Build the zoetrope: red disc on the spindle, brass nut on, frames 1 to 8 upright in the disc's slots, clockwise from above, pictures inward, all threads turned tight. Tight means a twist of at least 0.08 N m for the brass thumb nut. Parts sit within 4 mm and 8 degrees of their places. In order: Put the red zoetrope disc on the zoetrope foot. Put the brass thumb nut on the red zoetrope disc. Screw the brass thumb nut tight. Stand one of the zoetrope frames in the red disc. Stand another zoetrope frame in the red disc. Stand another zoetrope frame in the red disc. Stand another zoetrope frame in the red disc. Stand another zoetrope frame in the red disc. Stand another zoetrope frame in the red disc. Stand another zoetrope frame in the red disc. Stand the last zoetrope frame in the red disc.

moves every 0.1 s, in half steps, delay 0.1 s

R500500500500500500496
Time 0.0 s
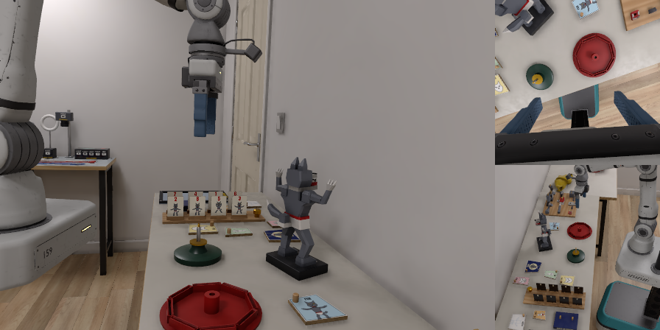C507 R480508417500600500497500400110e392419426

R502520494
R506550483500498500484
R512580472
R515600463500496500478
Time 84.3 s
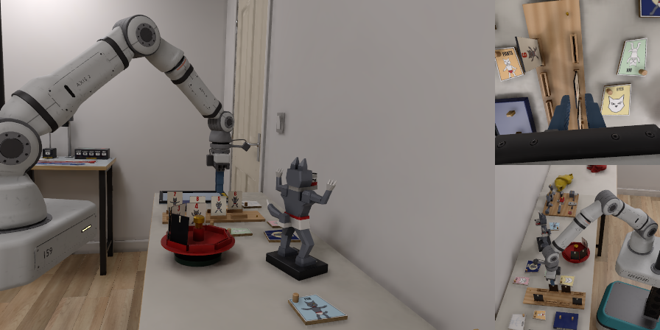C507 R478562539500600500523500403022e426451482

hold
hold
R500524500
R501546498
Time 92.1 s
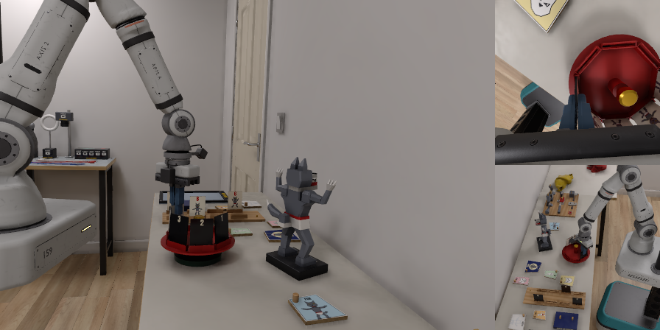C507 R456563470500600500585500448005e411426446

hold
hold
R500484500
R500456500
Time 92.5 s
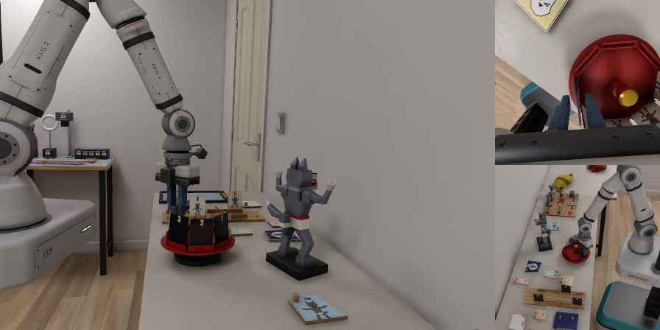C507 R456563470500600500585500448022e411426446

R505436515500504500500
R515434541500512500500
R527454573500518500500
R538480598500524500500
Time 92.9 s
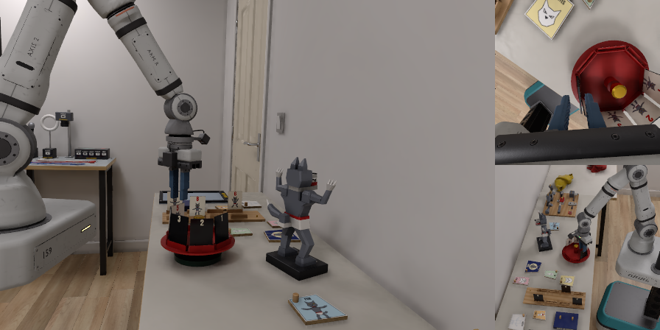C507 R458552474500600500583500444022e404423444

R543498613500526500500
R544504615500528500500
R544504615502530501500
R544504615502532501500
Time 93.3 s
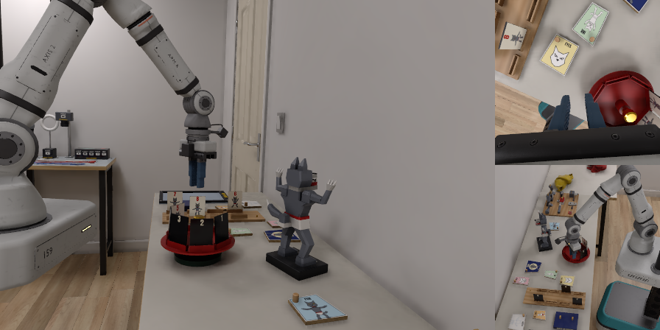C507 R467549497500600499571499430022e411429455

R546504616502532501500
R546504618501532498500
R544504615501530498500
R544504615502530501500
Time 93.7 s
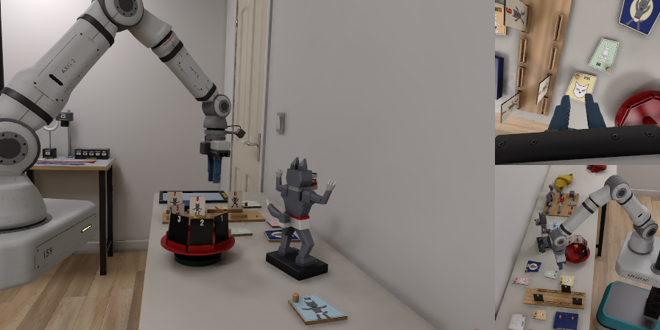C507 R478550525500600499550499413022e422442473

R544504615502528501500
R544504615503526499500
R541512608501524498500
R536526591501518498500
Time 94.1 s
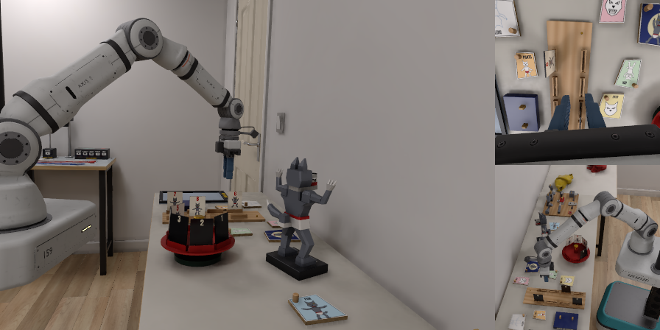C507 R486551547500600500533500406022e428455485

R527542562503512499500
R513552528
R502542505
R501520498
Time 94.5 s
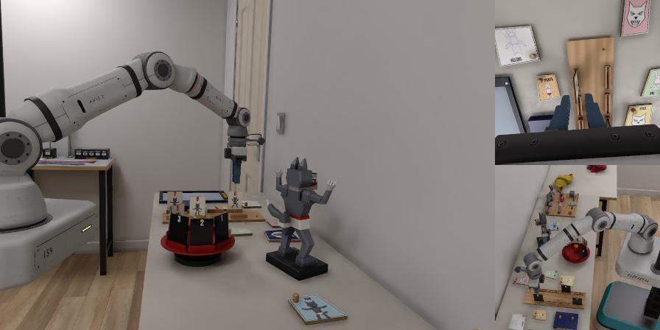C507 R491560561500600500523500403022e434471495

R500504500500500500500
hold
hold
R498526499
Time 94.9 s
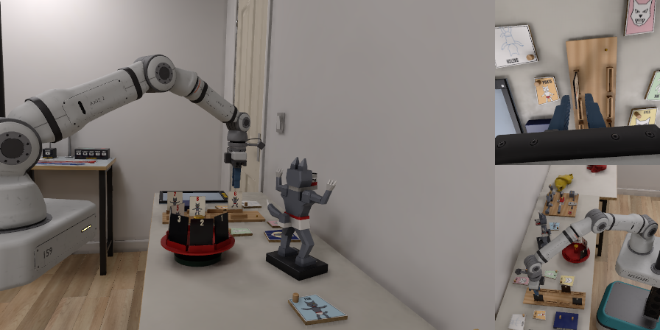C507 R491562561500600500523500403022e434472495

R498548499
R498552499
R500538500500500500478
R500520500
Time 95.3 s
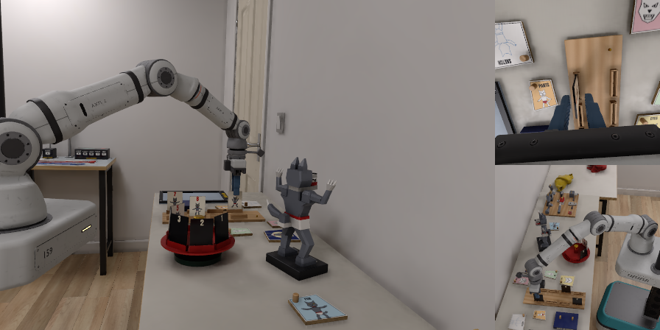C507 R491570561500600500523500403022e435475496

R500506500
hold
hold
hold
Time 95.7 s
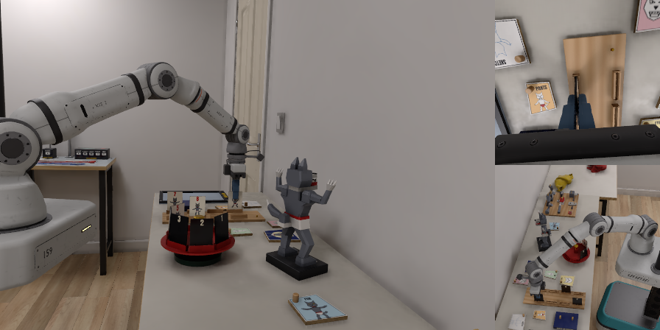C507 R491572561500600500523500403003e435476496

R500498500
R500484500
R499466497
R498442489
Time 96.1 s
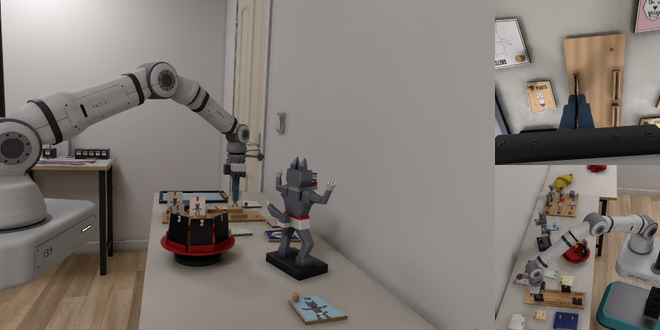C507 R491571561500600500523500403002e435476496

R492428474
R483434439
R472452405
R468460387
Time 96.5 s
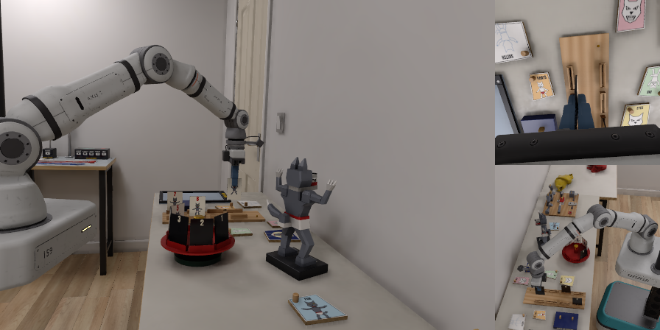C507 R489558555500600500523500403002e432464490

R468462385
R468464387
R468464387
R468464387
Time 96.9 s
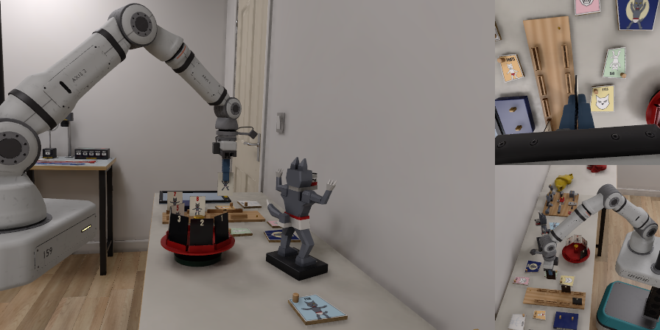C507 R482550530500600501523500403002e424444474

R468464387
R468464385
R468464385
R468464385
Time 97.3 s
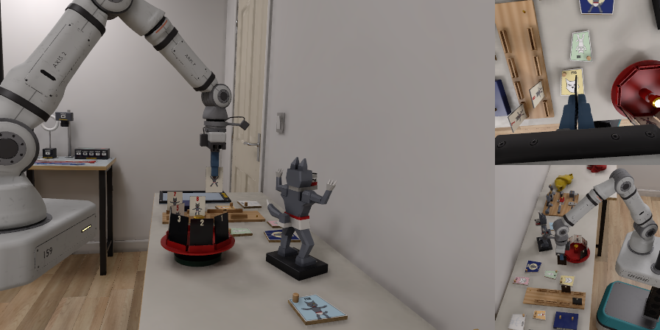C507 R475542506500600501523500403002e414431458

R471470390
R474502410
R483540435
R493572466
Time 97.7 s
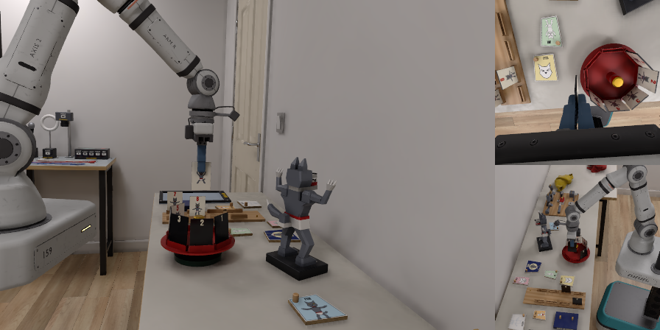C507 R469538483500600501523501403002e404424445

R500584489500498500500
R500572500
R500550500
R500522500
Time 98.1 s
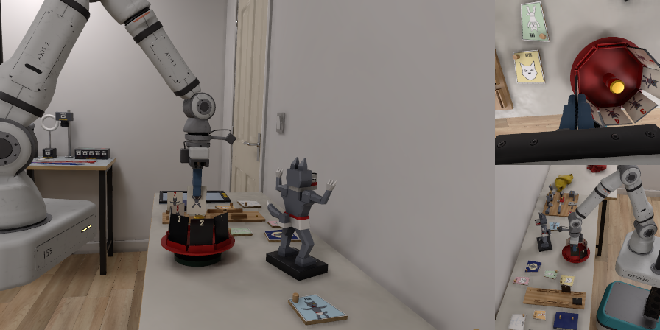C507 R468555479500600500524500403002e413428448

R500506500
hold
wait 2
R500504500500502500500
R500508500
